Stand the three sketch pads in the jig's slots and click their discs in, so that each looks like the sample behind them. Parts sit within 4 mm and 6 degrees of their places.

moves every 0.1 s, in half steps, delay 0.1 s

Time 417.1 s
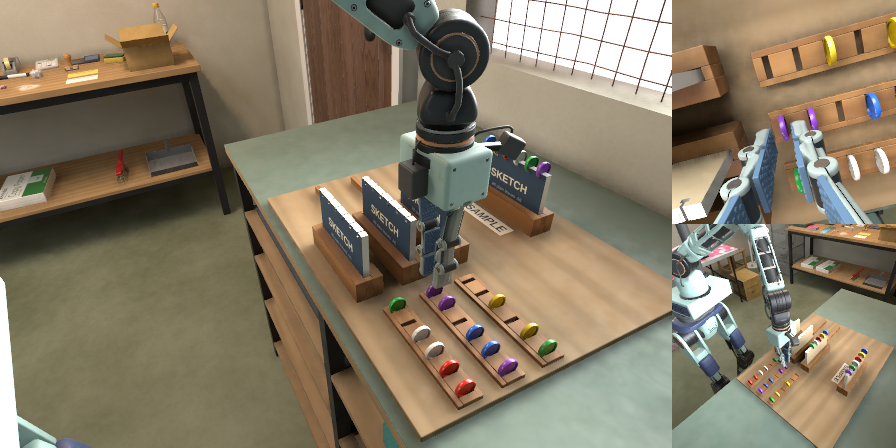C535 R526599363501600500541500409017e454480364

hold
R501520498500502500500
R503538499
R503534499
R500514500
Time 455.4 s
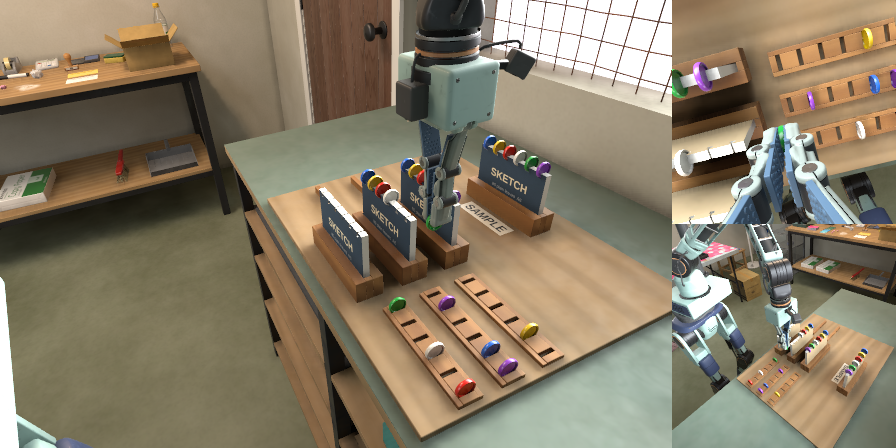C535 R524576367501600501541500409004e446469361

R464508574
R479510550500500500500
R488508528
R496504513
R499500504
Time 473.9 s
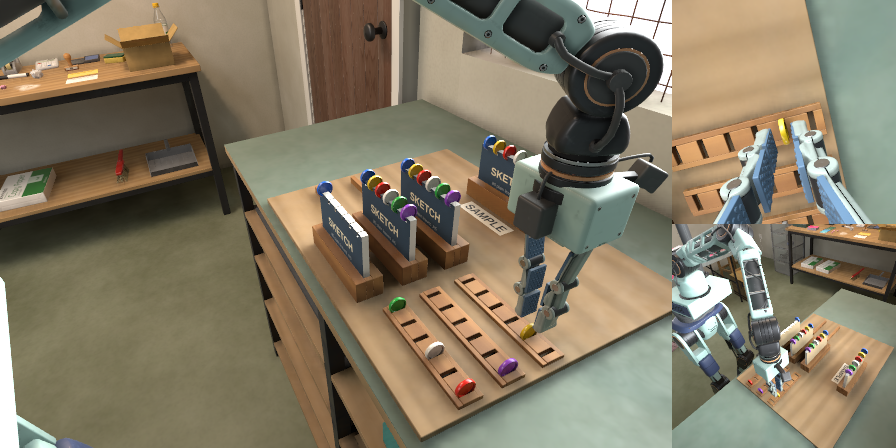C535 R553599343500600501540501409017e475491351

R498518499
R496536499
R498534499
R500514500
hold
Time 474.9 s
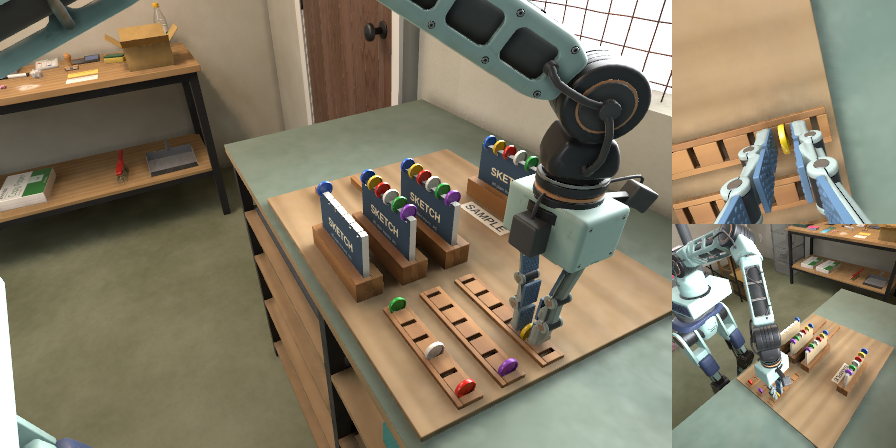C535 R552605343499600501541501409013e476493351

hold
hold
hold
R500484500
R498458499
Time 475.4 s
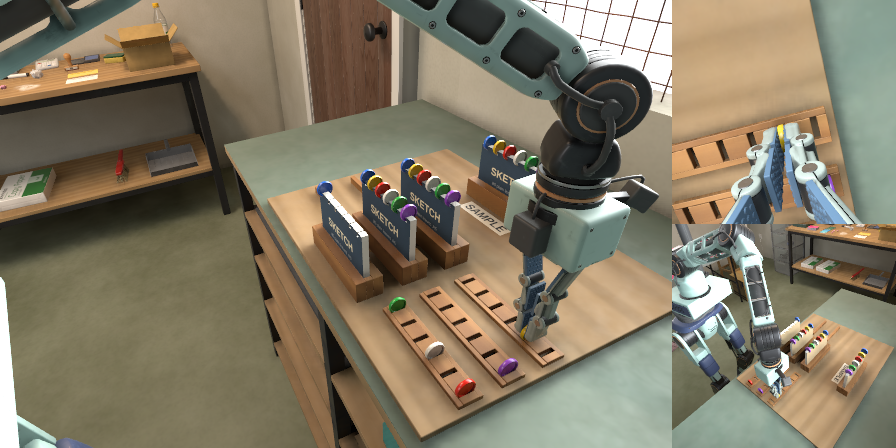C535 R552605342499600501541501409004e476494351

R478438507
R447432518e446438522
R421438528
R411448533
R409456532
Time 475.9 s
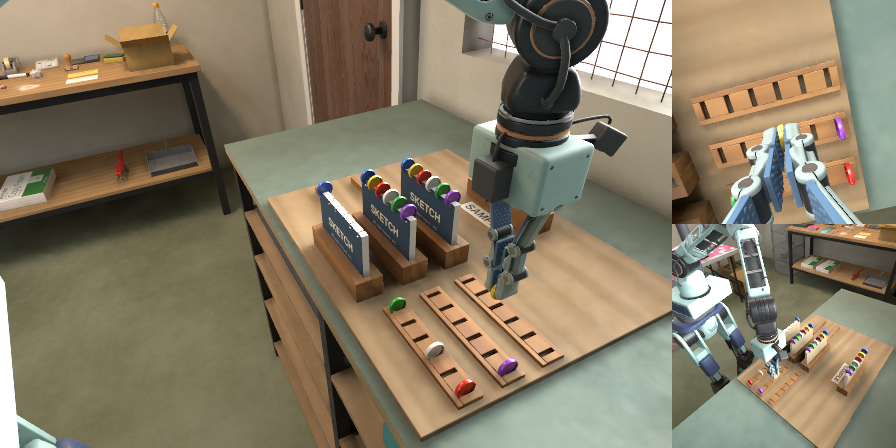C535 R540589347500600501541501409004e465480354

R406458534
R407460536e416448512
R407460538e415452509
R412466546e418458506
R416474560e424468506
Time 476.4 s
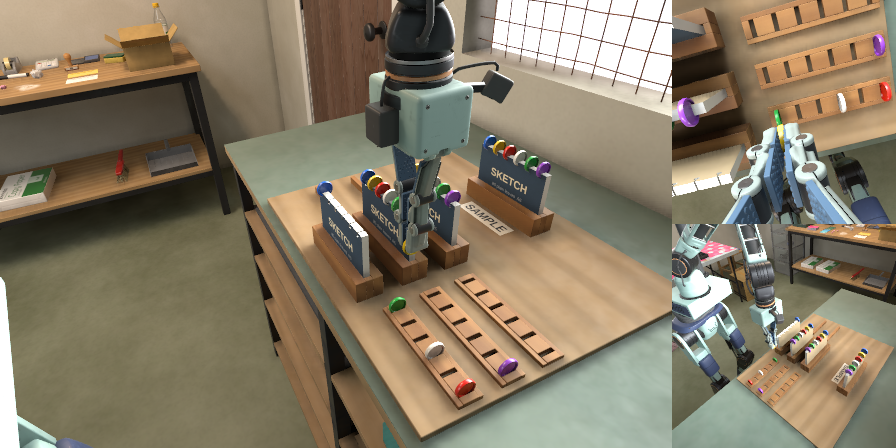C535 R514577357500600501541501409004e442463357

R428486577e434486514
R443498588
R453508596
R458510598500500500500
R463508585
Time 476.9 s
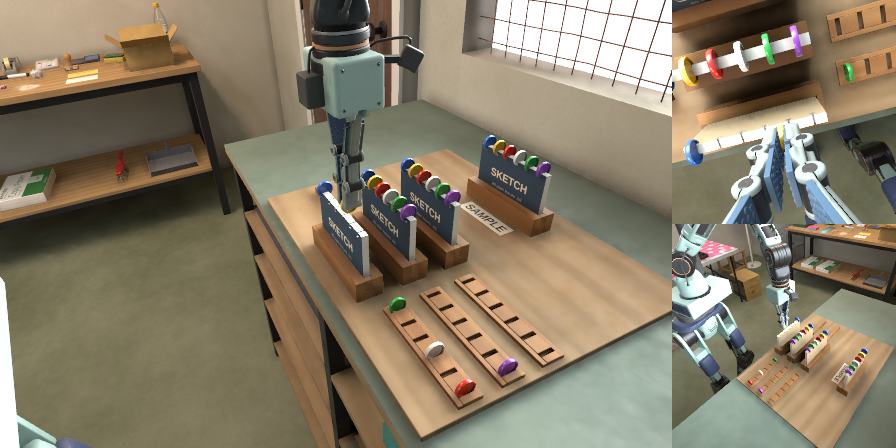C535 R497576379499600500540500409004e426460361

R472506562e476516521
R485504539
R491502520
R497502509
hold
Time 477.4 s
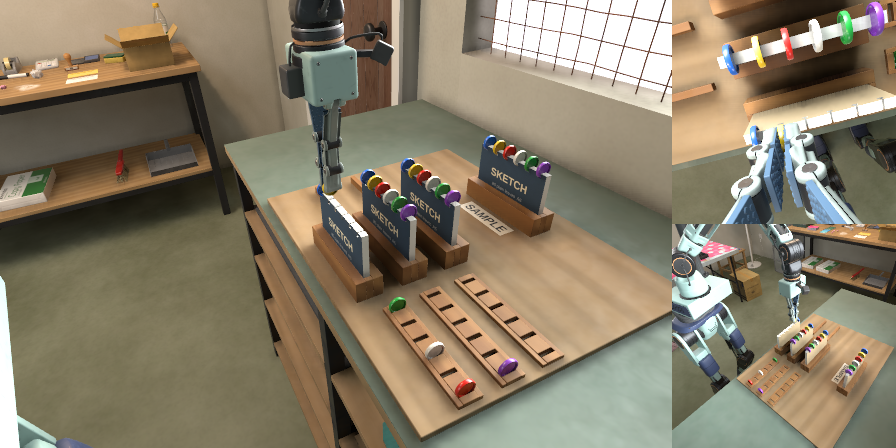C535 R492577391499600500540500409004e420464366

hold
hold
R501506498
R501514498
R500516500500502500500
R500516500
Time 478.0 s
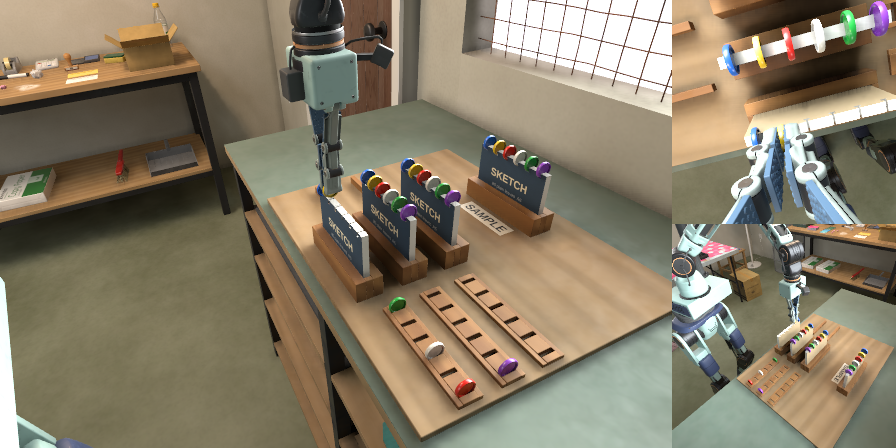C535 R492579391499600500541501409004e421464367

R498516499
R500514500
R500510500
hold
hold
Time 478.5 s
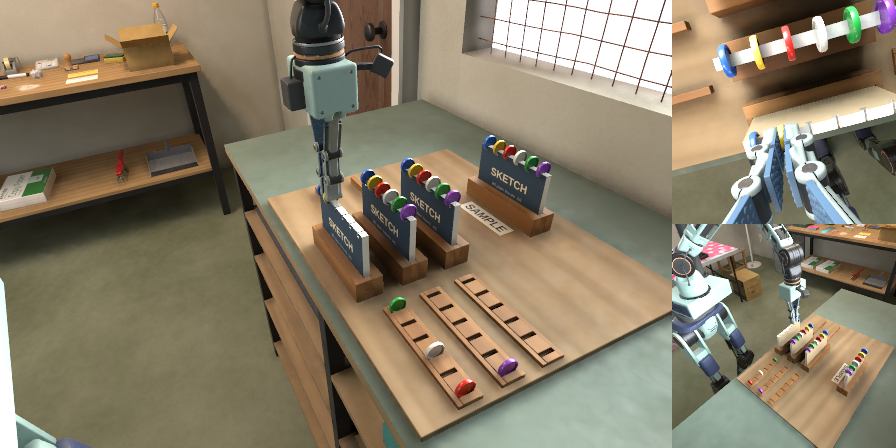C535 R492581392499600501540501408004e422465367

R498506499
R498502499500500500510
R500502500500500500507
hold
hold
R500494500
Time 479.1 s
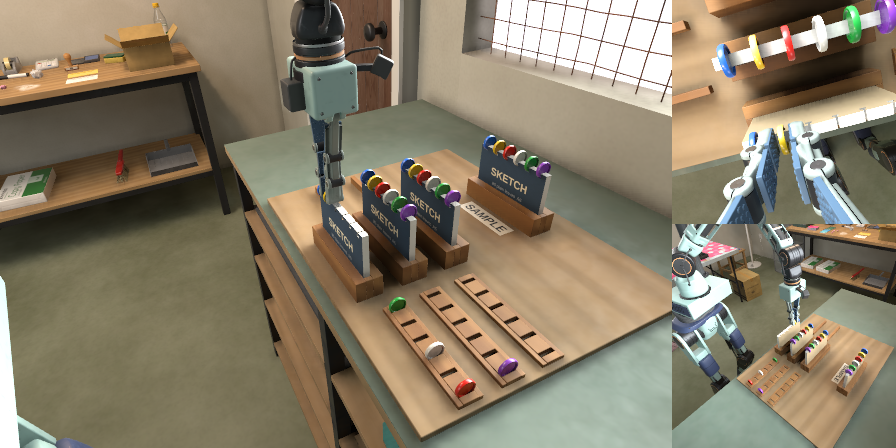C535 R492581391499600501540501408013e421465367

R501472498
R504452489
R519458456
R533480422e517478476
R541496404500500500500e527484477
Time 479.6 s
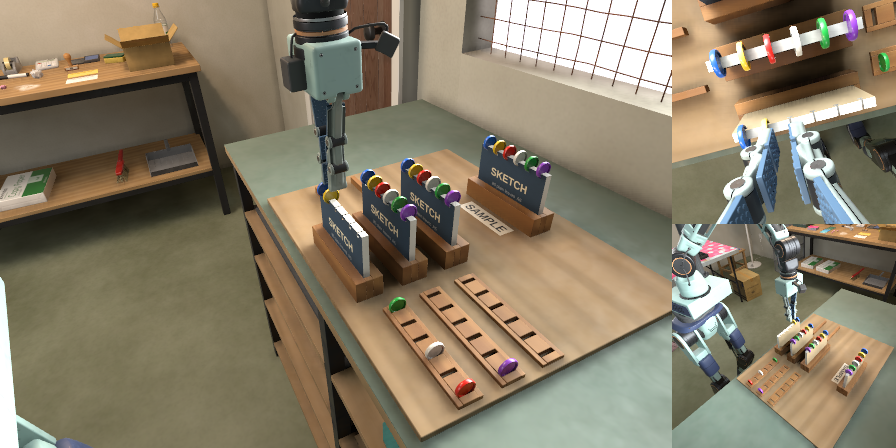C535 R493574388500600501540501408013e421461363

R541502404
R542506407
R545510405498500499504
R544520407
R547528412e554514489
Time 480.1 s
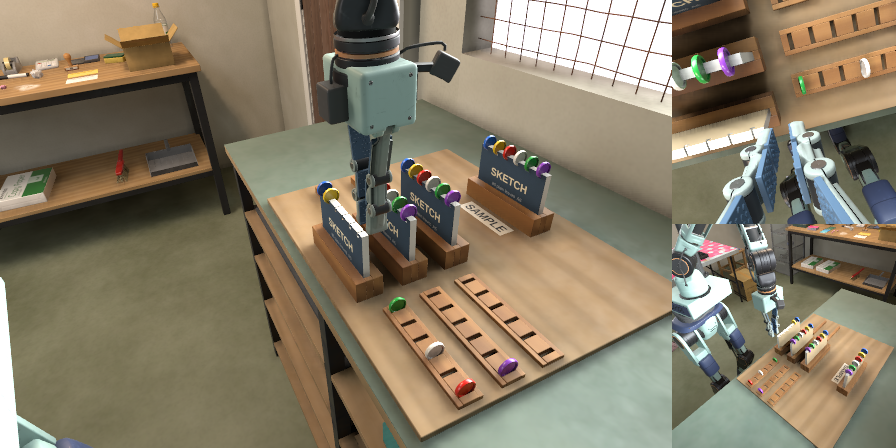C535 R506575359500600501540501408017e431457356

R548538415e559522493
R548542419e565526488
R548544419e569528483
R548544421e570530479
R548548421e572534476
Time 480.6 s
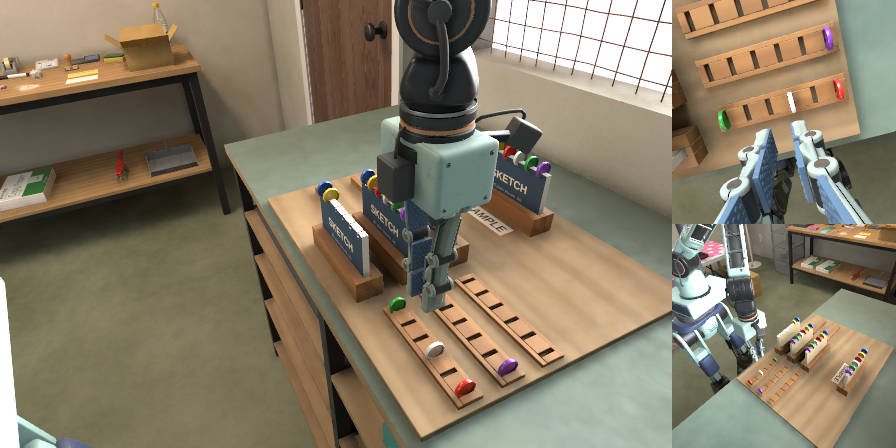C535 R519586336500600501540501408017e449463352

R543550430e565536476
R529548453e550534483
R513540481501500498500e530524493
R501524496
R501512498
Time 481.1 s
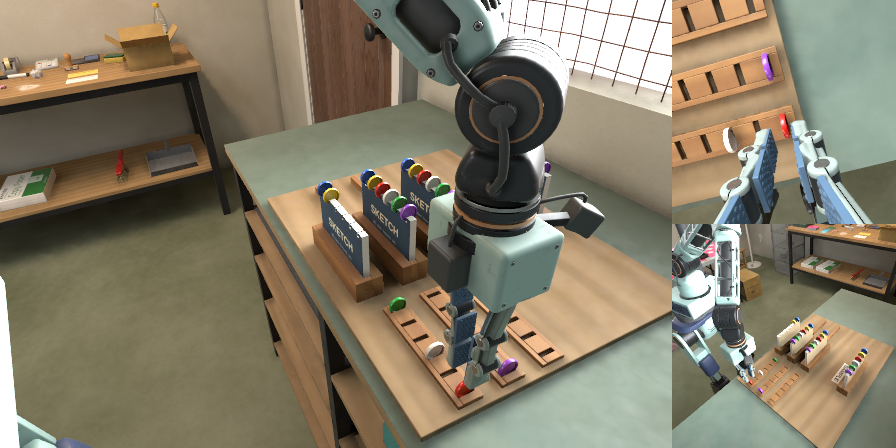C535 R527597324500600501540501408017e464472347

R501504498500500500500
hold
hold
hold
R499522502
R501540503
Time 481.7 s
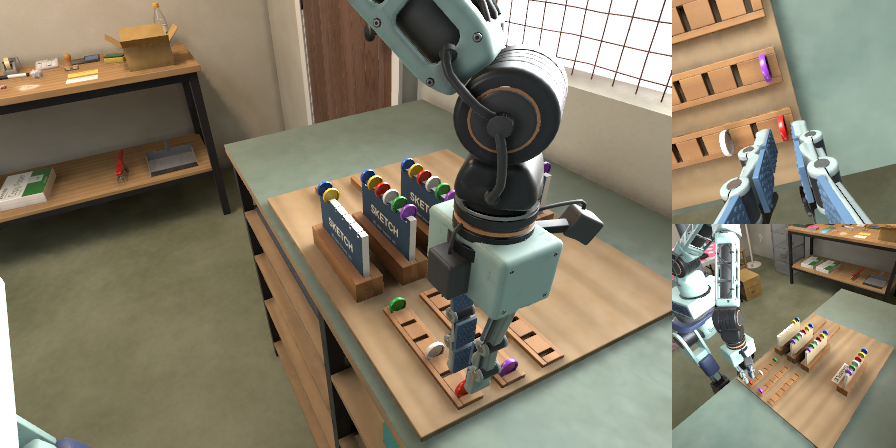C535 R528599324500600501540501408017e465473347

R501534503
R500514500
R500504500
hold
hold
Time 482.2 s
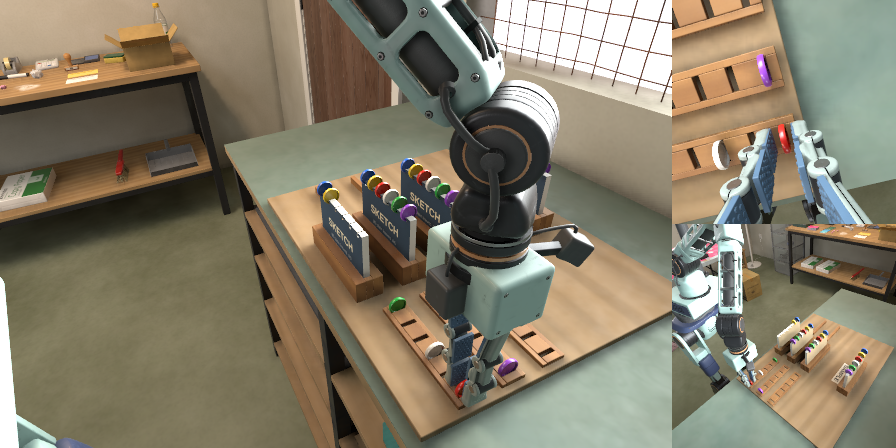C535 R528605324500600501540501408017e468476347

R500498500498500499483
hold
R500500500500500500500
hold
hold
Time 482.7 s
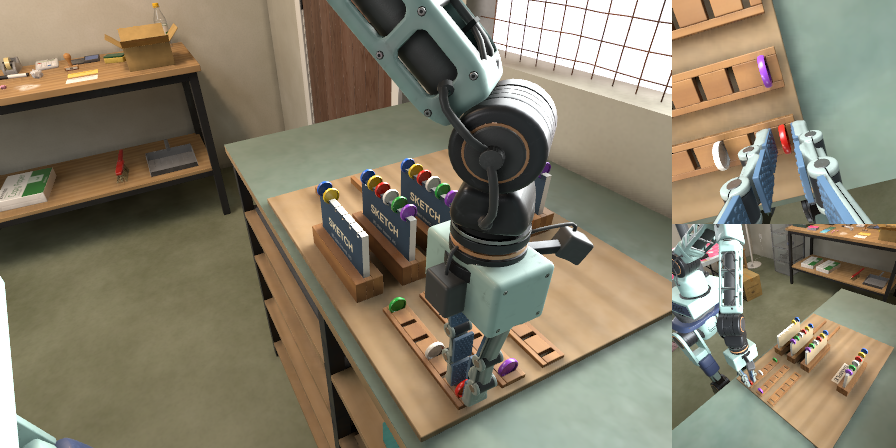C535 R528605324500600500540500408017e468476348

hold
hold
hold
hold
hold
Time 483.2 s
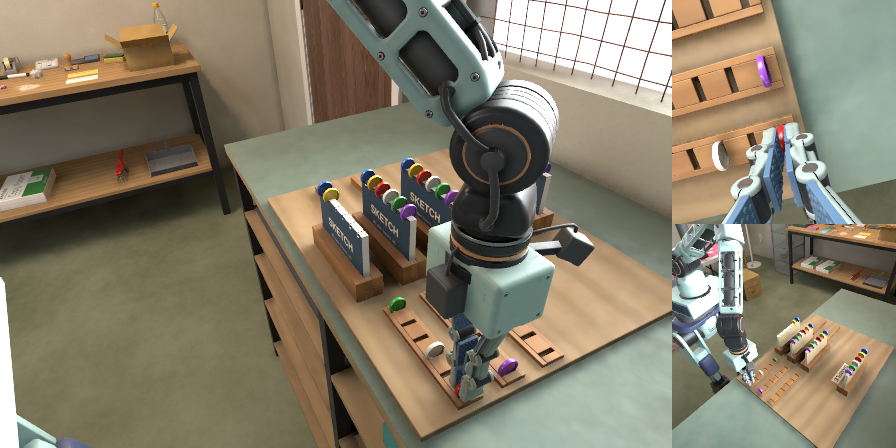C535 R528605324500600501540500408004e468476348

R500496500
R499472502
R496444507
R479430531e449460514
R464432557e432460526
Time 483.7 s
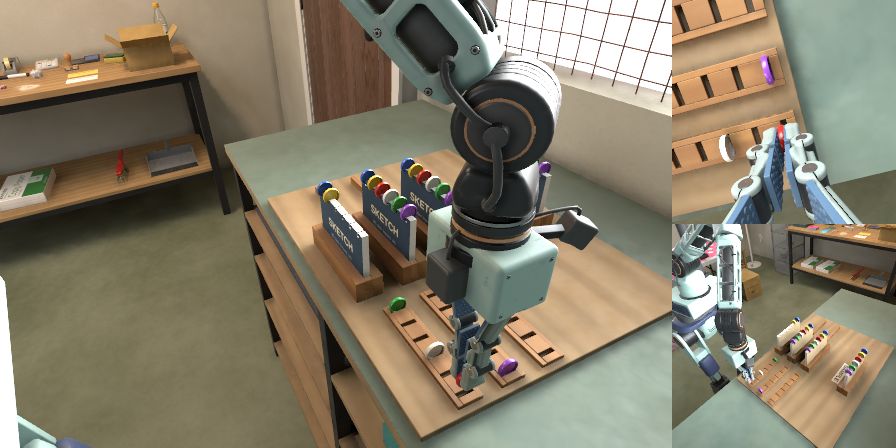C535 R528599325501600501540501408004e465472347

R455440576e426462530
R452448581e427466528
R451452583e427470522
R448454584e428474518
R450458586
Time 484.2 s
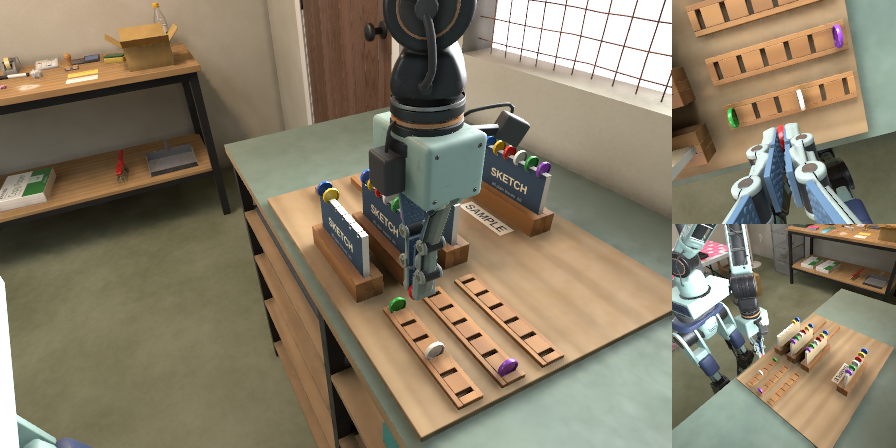C535 R517584341501600501540500408004e445462354

R451466589
R454482592
R455494597
R456506599e457516532
R460510594
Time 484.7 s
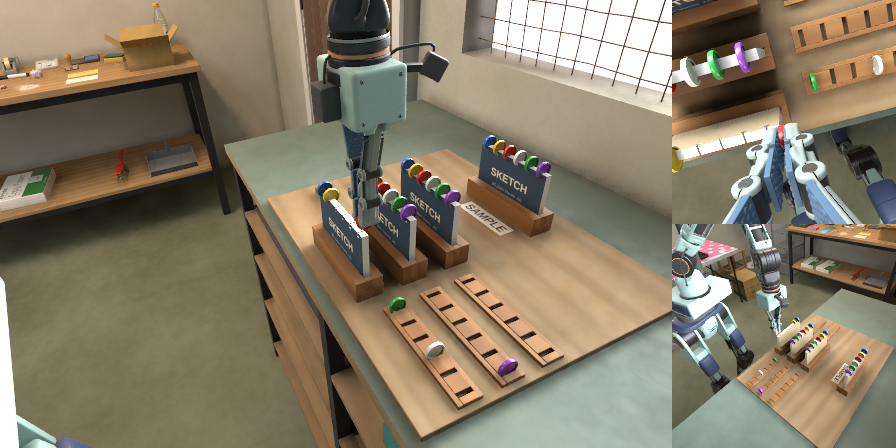C535 R502575368500600500540500408004e429459359

R469510574
R479508550
R488504528
R496502513
hold
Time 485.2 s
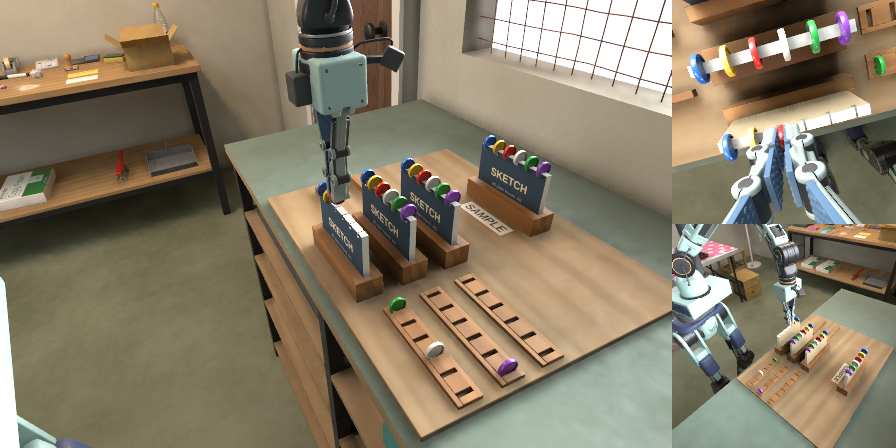C535 R494578385500600500540500408004e422463365

R500500500
hold
hold
R500504500
R501510498
R501514498
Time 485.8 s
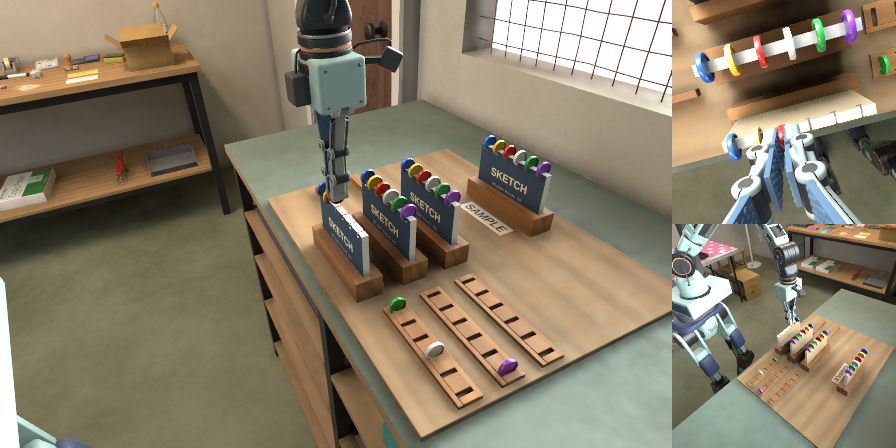C535 R494578386500600501540501408004e422463365

R501516498
R498516499
R498514499
hold
R500508500
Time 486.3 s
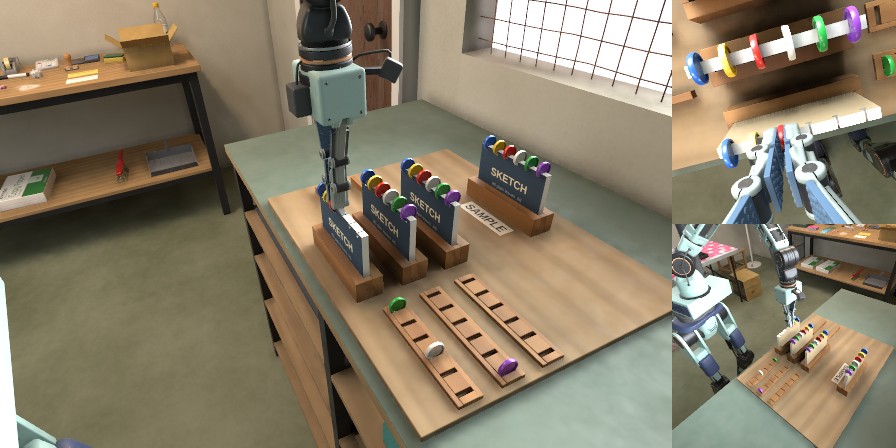C535 R494581386500600501540501408004e424464366

hold
hold
R498504499
R498500499500498500510
R500500500500498500507
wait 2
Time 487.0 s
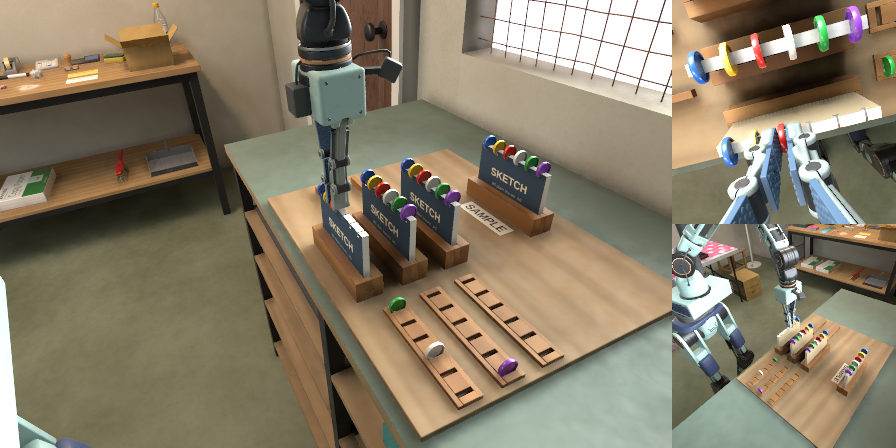C535 R494581386500600501541501409013e423464365

R500496500
R501472496e489490494
R504448487
R520458452
R536484417
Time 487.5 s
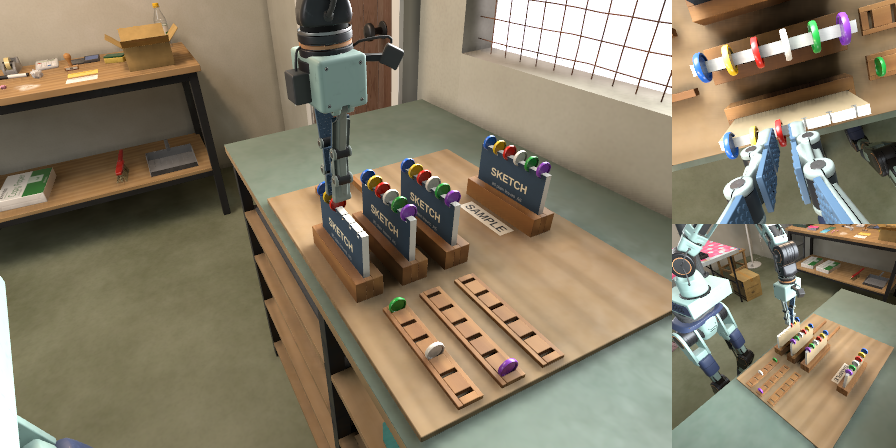C535 R494577385500600501541501409013e422461363

R545500399e536486474
R545506399500500500504
R547520406
R550536409
R553550419e567528495
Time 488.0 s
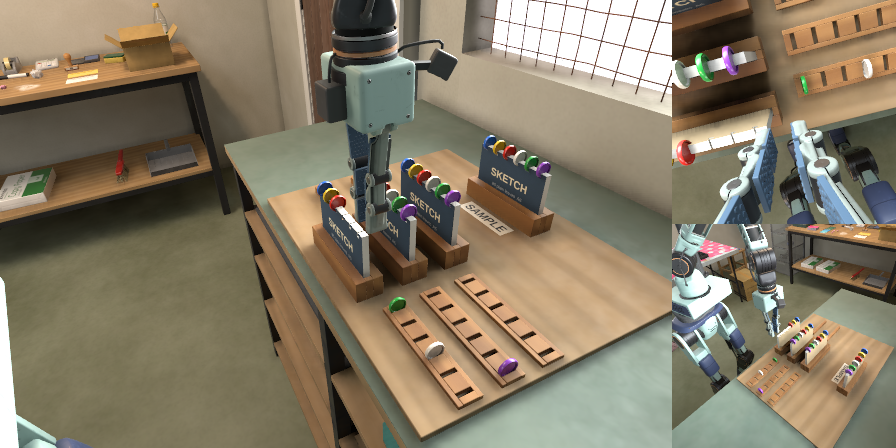C535 R506575360500600501541501409017e433458356

R553560425e572538499
R551566431
R546566438
R531558460
R515548482
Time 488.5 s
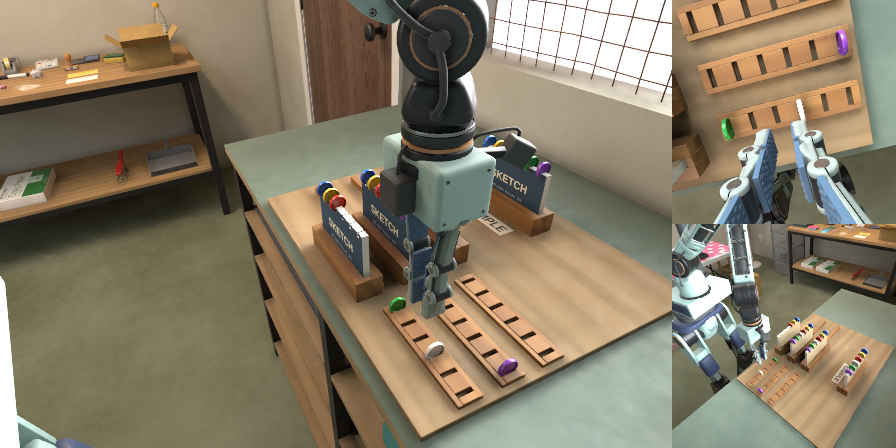C535 R520591340500600501541501409017e453467354

R504528495
R501514498
hold
hold
hold
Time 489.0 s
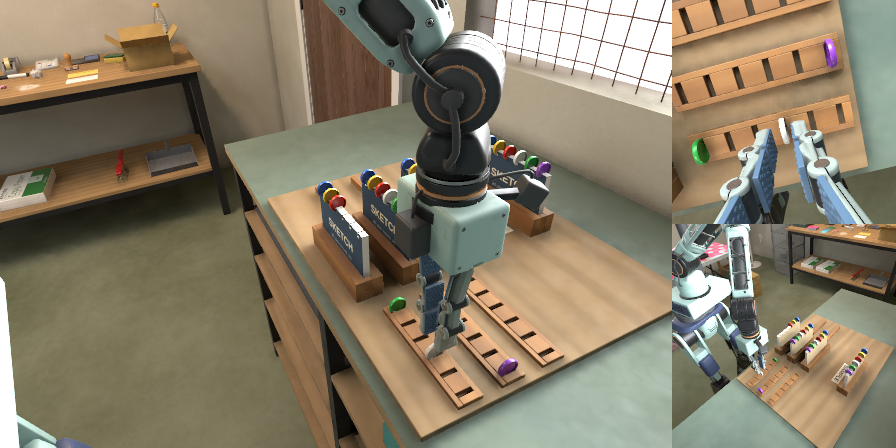C535 R522599337500600501541501409017e458471353

hold
R498522499500502500500
R497540497
R499532497
R500514500
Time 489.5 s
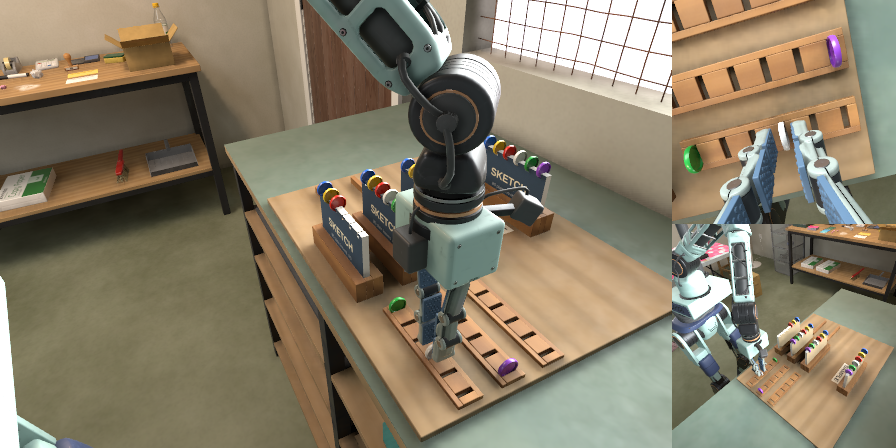C535 R522603337500600501540501408017e460473353

hold
hold
R500500500500500500483
hold
hold
hold
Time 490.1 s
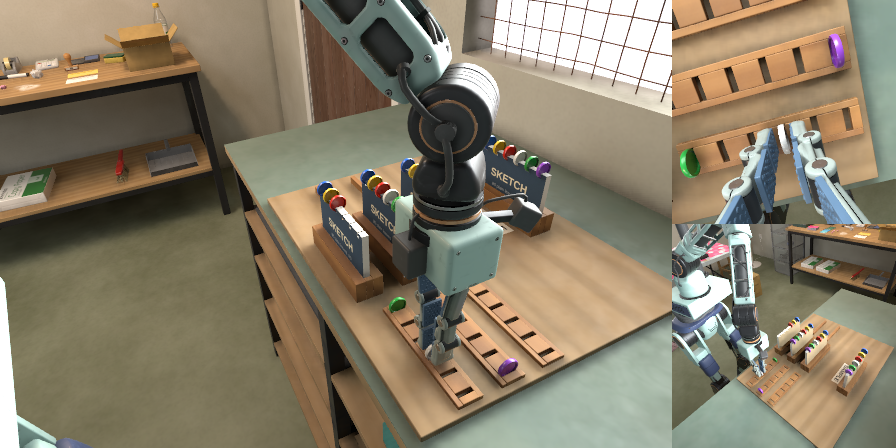C535 R522605337500600501540501408010e461474353

hold
hold
R500496500e495504509
R500474500e485492506
R497450503
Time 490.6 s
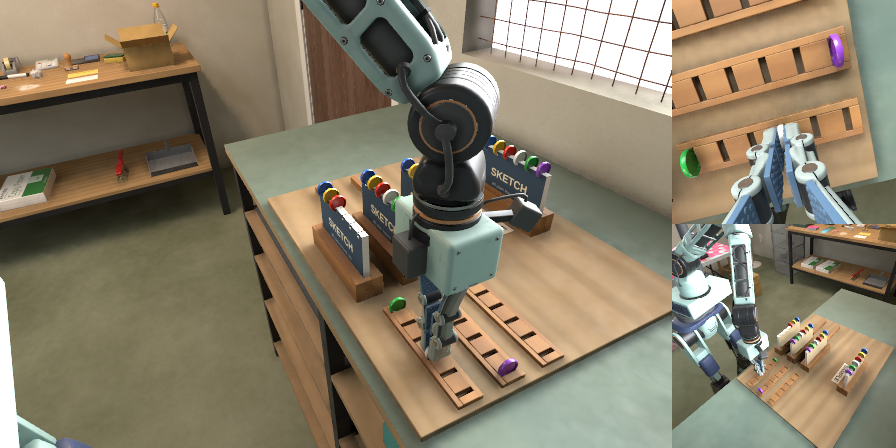C535 R522605337500600501540501408004e460475354

R487430519
R472424539
R462428557497500501500
R455438563
R454442567e430470512
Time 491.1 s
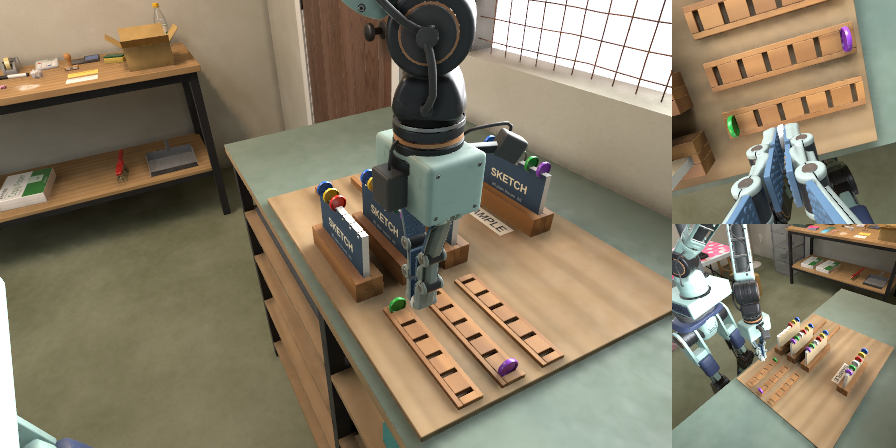C535 R516587344501600501540500408004e447464355

R453448569e433476511
R455462578e441484512
R457480583e452496517
R460498586e461506523
R462510586e468514525
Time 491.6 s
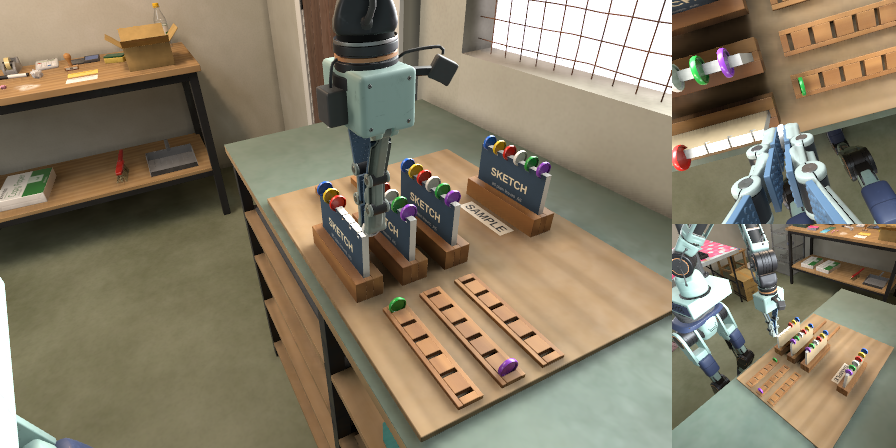C535 R504575364500600500540500408004e430459358

R471514568e478514522
R483508545e487508514
R490504522e494504506
R494502511
hold
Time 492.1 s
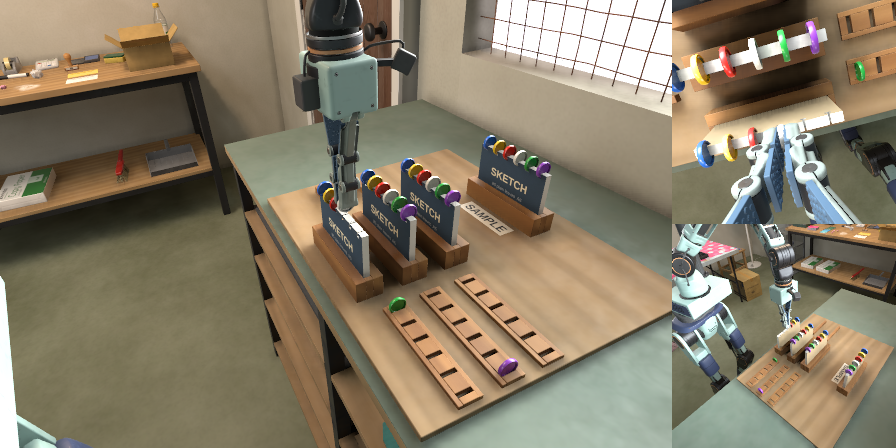C535 R497577380500600500540500408004e424462363

hold
hold
R502506501
R502512501503500499500
R500516500
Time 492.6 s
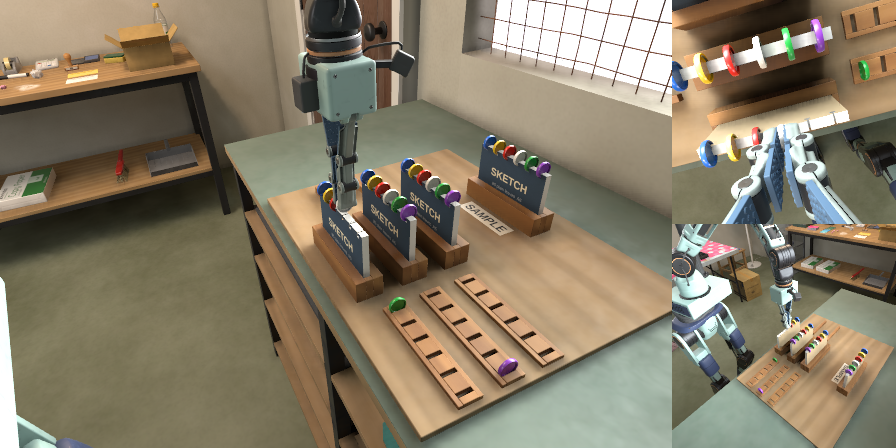C535 R497578381500600500540500408004e424462363

R501514498
R501514498
R500514500
R498510499
hold
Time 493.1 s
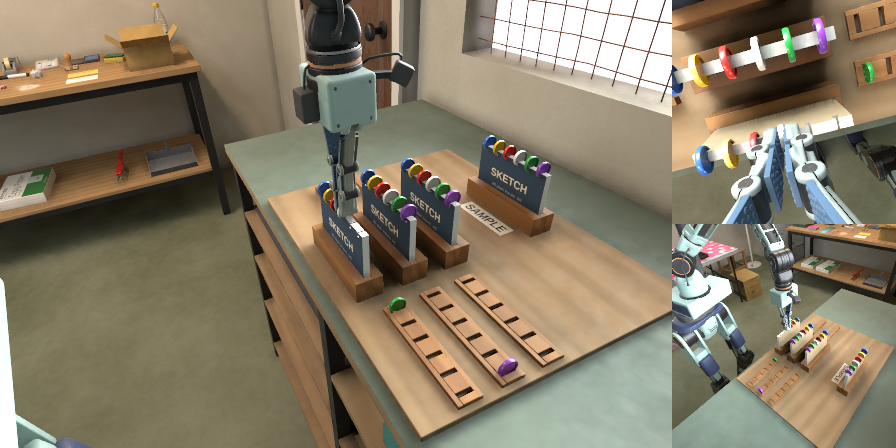C535 R497581380500600501540501408004e426463364

hold
R500506500
R500504500500498500510
R500502500500498500507
hold
hold
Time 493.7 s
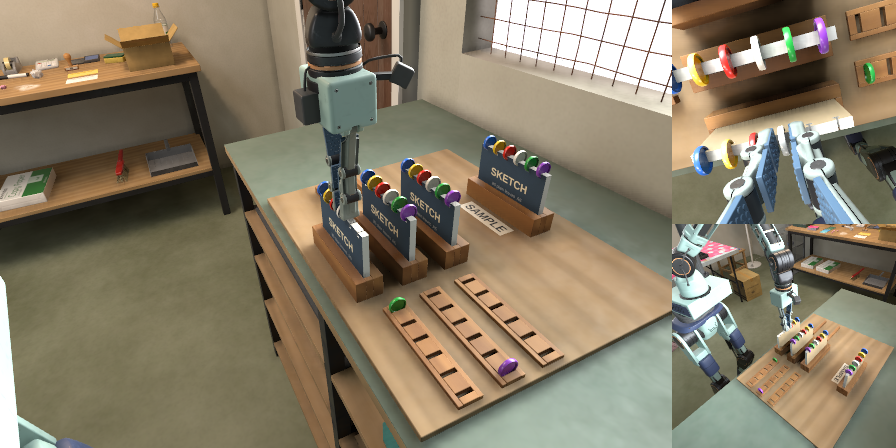C535 R497581380500600501541501409013e426463364

R500496500
R500474500
R503454492
R516460459
R531480426e520486479
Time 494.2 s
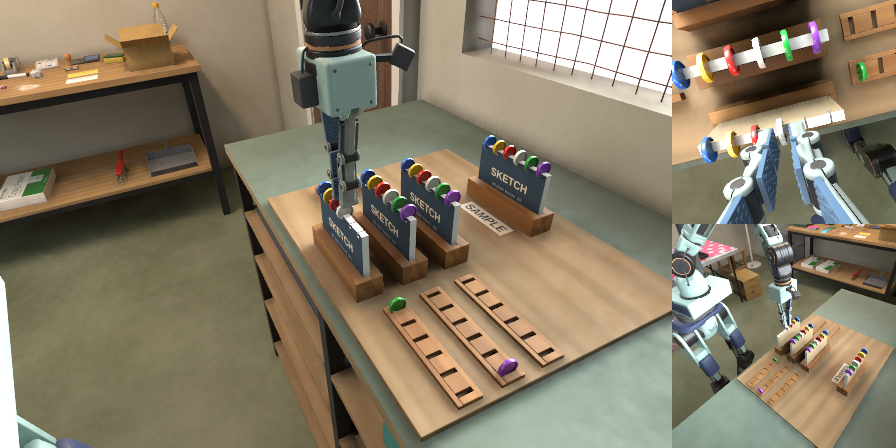C535 R497576380500600501541501409013e424460362

R541498410
R542512415500500500504
R539542435
R539570460
R536586482498502499500
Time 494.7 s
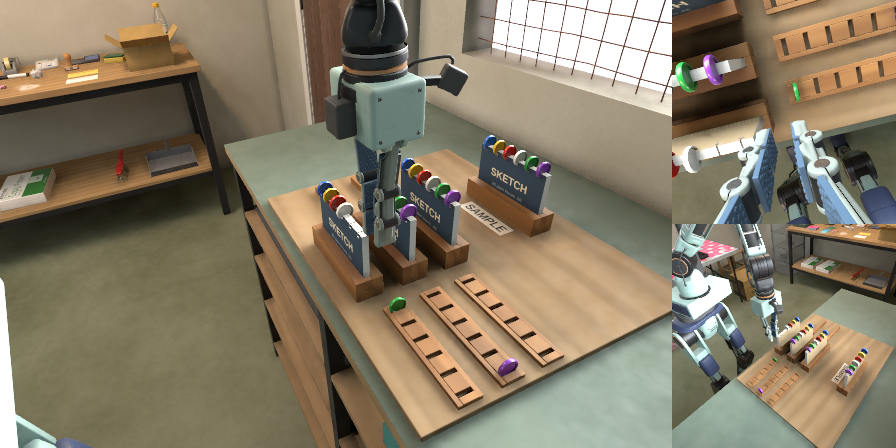C535 R508580359500600502541502409017e434459356

R530586493e552556526
R516570497e537546521
R506548500
R501524503
R500512500
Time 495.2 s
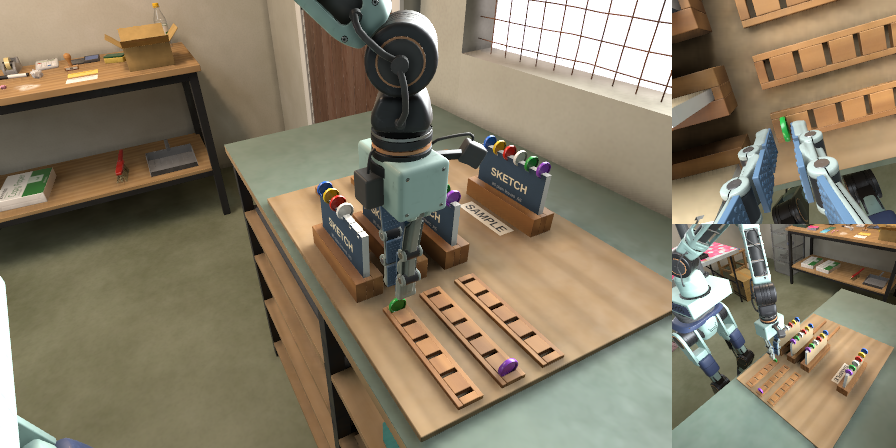C535 R513598357500600501540501408017e447471362

R500504500500500500500
hold
hold
R496520499
R496538499
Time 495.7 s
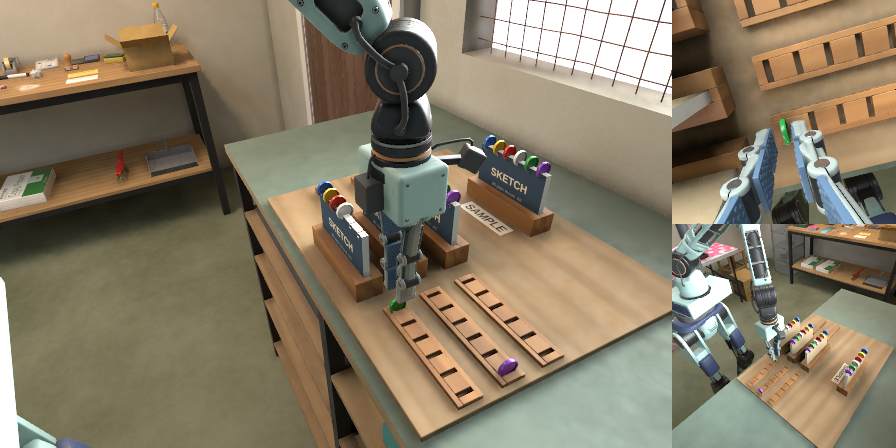C535 R513599357500600501540501408017e447471362

R498534499
R500516500
hold
hold
R500500500500500500483
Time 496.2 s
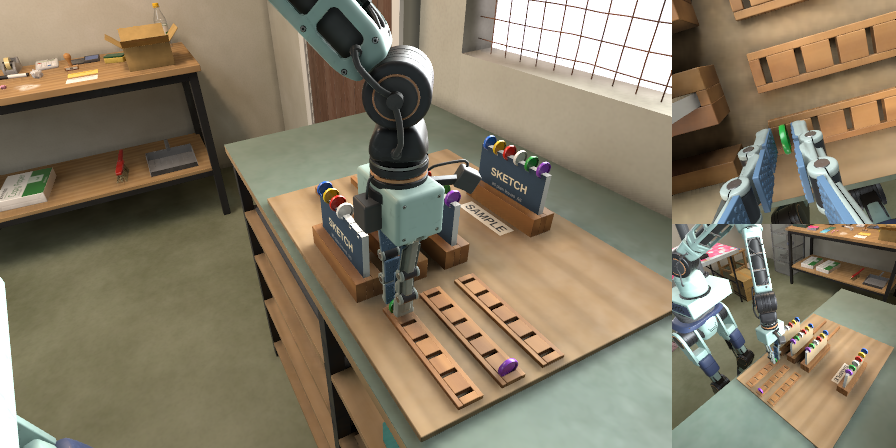C535 R513605357500600501540501408017e450474363

hold
hold
hold
hold
hold
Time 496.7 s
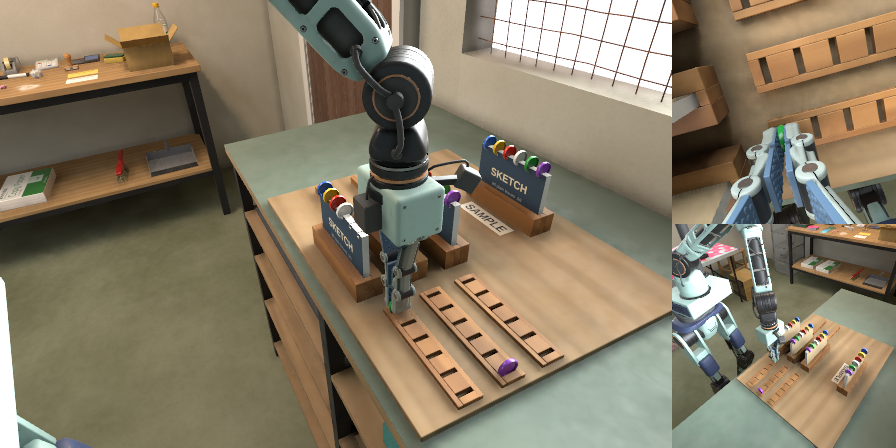C535 R513605357500600501540501408004e450474363

R500494500
R500470500
R497442501
R489418502e456458492
R481404506
